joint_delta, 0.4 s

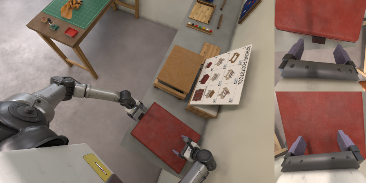R joints -6 1 8 90 36 -92 78, 347 -190 162, -3 57 -82, 100 6 1, 94. L joints 15 40 -64 94 -118 41 -52, 328 137 155, 4 -57 -82, -100 -6 -1, 90. Torso joints 663. Base. Camera 201 36 1005, 26 23 -94, 66 -75 0

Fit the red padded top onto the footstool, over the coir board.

L502440483373549453407492 B500500500
